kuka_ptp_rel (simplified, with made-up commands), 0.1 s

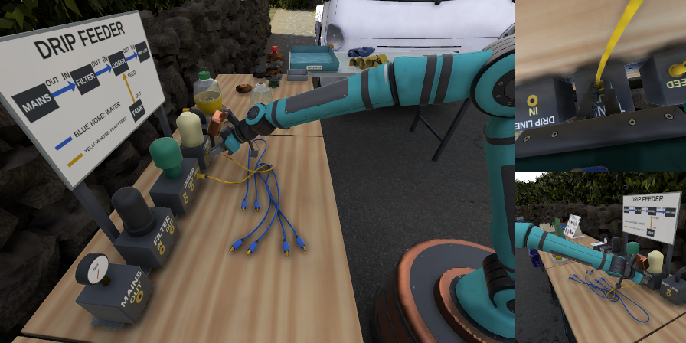R joints 28 24 91 55 22 -67, 945 -395 832, 80 -8 -59, 10 99 0, 13. Camera 760 292 1308, 3 -77 -64, -100 -1 -4

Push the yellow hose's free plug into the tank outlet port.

GRIP(0.0)
